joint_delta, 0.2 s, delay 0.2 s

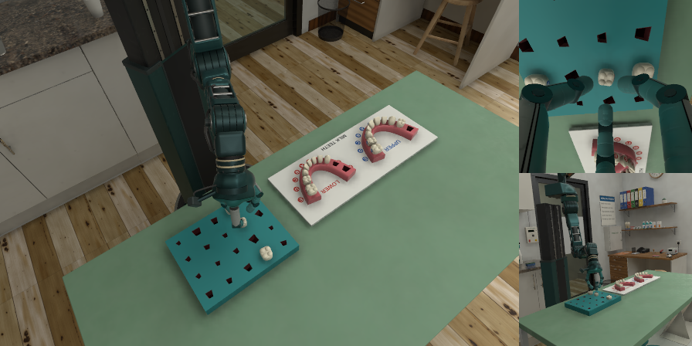R joints 43 11 95 -10 -68 -165, 387 -304 85, 0 0 -100, -55 84 0, 33, tips 0 -25 153, 21 12 153, -21 12 153. Torso joints 806. Base. Camera 702 -605 776, -39 48 -78, 83 56 -7

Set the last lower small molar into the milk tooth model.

R500492437494569513499t500501500i500500500m500500500 B500500500
